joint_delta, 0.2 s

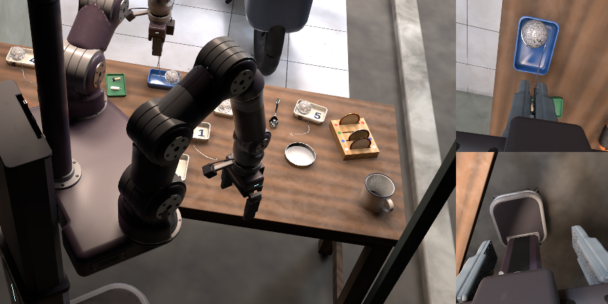R joints -9 3 43 117 0 17 9, 318 -146 1035, 0 0 -100, 0 -100 0, 94. L joints 40 58 17 68 0 37 -74, 435 509 936, 1 1 -100, -56 -83 -1, 9. Torso joints 839. Base. Camera -331 -893 2302, 41 52 -75, 86 -50 12

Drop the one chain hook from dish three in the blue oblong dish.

L500507501496500496500499 B500500500
